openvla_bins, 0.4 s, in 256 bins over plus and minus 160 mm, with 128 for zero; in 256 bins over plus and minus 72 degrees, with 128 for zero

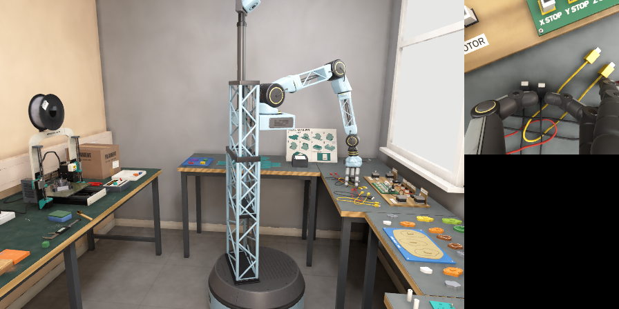R 811 179 2100, 11 98 15, -51 18 -84, 10, tips 0 -18 157, 30 111 168, 0 15 160, -30 115 165. Base. Camera 635, 0 -98 -21

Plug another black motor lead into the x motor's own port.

128 114 125 128 128 128 0 128 129 128 128 121 132 128 127 128 128 128 128 128 128 128
